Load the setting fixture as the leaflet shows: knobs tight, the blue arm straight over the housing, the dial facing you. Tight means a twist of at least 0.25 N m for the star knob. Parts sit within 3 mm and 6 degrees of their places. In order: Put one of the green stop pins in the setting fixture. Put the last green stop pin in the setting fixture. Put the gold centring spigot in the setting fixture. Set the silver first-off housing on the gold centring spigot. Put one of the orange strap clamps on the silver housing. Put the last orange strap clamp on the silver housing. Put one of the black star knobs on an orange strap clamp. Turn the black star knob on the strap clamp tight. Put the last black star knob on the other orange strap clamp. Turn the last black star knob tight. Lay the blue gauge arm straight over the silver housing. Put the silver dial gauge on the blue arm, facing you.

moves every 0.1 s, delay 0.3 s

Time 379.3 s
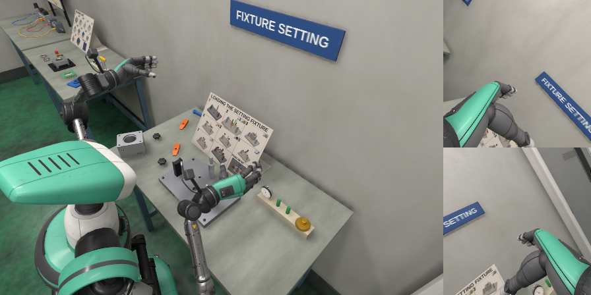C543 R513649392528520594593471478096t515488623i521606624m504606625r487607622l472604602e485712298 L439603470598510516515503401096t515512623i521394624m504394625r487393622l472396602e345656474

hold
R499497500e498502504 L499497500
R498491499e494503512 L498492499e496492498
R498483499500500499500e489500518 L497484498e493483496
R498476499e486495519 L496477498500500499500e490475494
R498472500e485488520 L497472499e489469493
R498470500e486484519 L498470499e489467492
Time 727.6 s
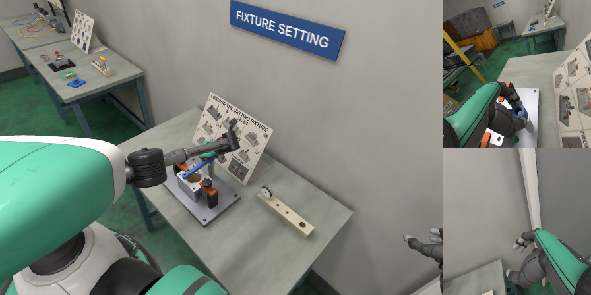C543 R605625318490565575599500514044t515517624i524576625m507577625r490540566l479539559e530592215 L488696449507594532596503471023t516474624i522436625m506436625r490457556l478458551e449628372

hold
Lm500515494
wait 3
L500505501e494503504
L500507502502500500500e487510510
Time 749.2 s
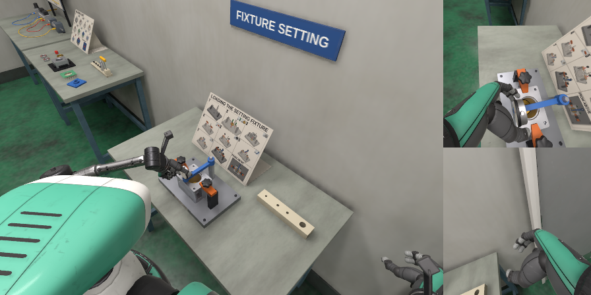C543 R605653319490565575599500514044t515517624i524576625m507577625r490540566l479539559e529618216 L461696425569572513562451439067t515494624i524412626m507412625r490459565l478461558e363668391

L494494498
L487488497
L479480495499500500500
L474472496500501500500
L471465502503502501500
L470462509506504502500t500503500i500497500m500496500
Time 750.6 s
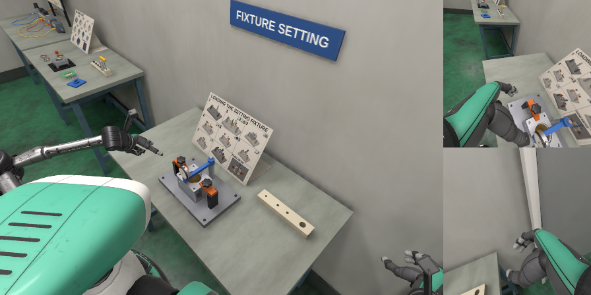C543 R605653319490565575599500514044t515517624i524576625m507577625r490540566l479539559e529618216 L432669434567572519555470422096t515510623i524395624m507395625r490459566l479461559e334634375

L459479521513507500500
L462485519511505500500
L471497514507504499500
L481507509
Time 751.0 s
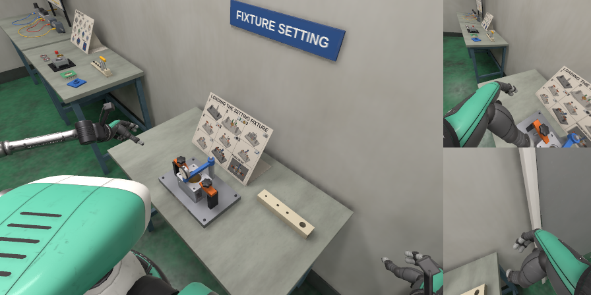C543 R605653319490565575599500514044t515517624i524576625m507577625r490540566l479539559e529618216 L416658442568568525544489411096t515512623i524394624m507394625r490459566l479461559e328614354

L491509504
hold
hold
hold
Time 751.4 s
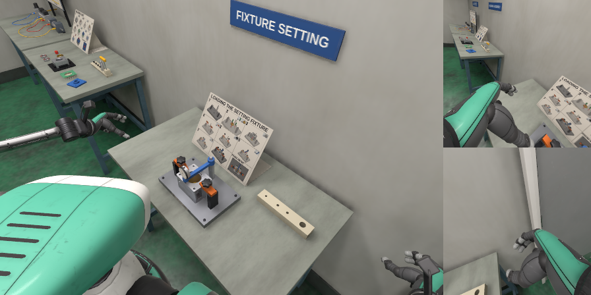C543 R605653319490565575599500514044t515517624i524576625m507577625r490540566l479539559e529618216 L404656448571565528538499408096t515512623i524394624m507394625r490459566l479461559e327610346

hold
hold
hold
hold
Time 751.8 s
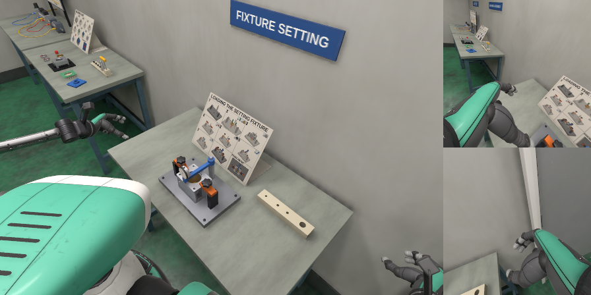C543 R605653319490565575599500514044t515517624i524576625m507577625r490540566l479539559e529618216 L404657449571565529538499408096t515512623i524394624m507394625r490459566l479461559e327610346

hold
L500500500
hold
hold
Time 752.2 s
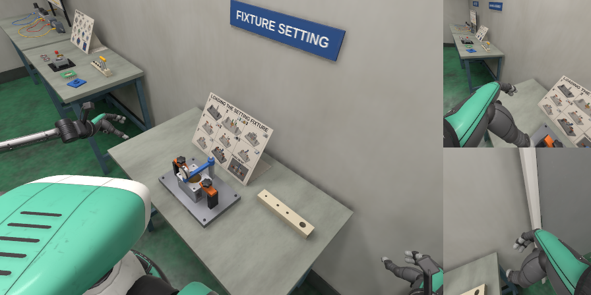C543 R605653319490565575599500514044t515517624i524576625m507577625r490540566l479539559e529618216 L404657449571565528538499408096t515512623i524394624m507394625r490459566l479461559e327610346

hold
hold
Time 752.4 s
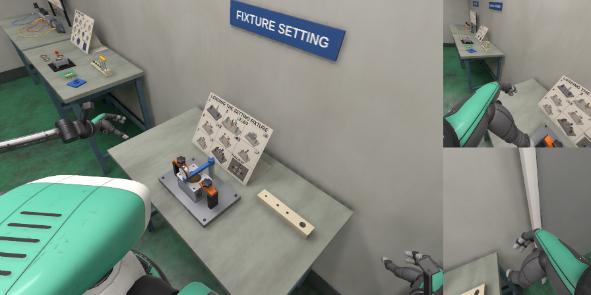C543 R605653319490565575599500514044t515517624i524576625m507577625r490540566l479539559e529618216 L404657449571565528538499408096t515512623i524394624m507394625r490459566l479461559e327610346

hold
hold
hold
hold
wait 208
done
